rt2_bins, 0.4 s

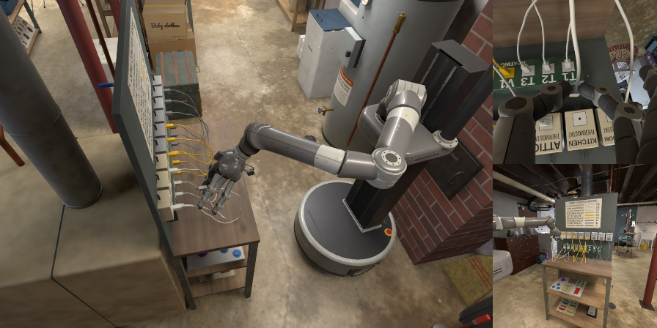R 851 48 1016, 67 0 -74, 16 98 15, 8, tips 0 -17 175, 30 95 176, 0 15 177, -30 96 176. Base. Camera 949 682 1919, -23 -59 -77, -95 32 3

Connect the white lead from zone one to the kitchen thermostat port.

0 155 130 130 111 121 147 255 128 128 128 128 128 128 128 128 128 128 128 128 128 128 128
